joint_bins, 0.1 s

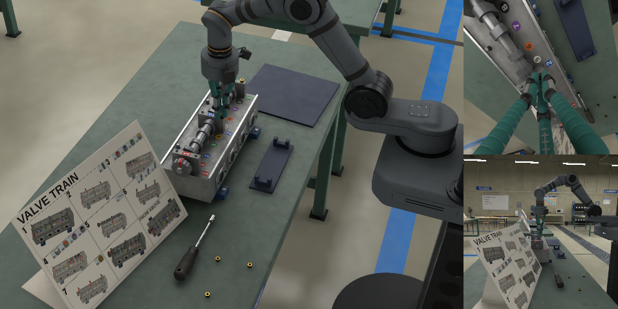R joints -7 7 31 90 -19 69 -120, 613 23 173, 0 0 -100, -98 -21 0, 8. Torso joints 756. Base. Camera 58 1404 1320, 27 -70 -66, -93 -36 1

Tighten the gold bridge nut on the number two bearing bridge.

123 136 128 129 129 126 170 0 128 128 128 128
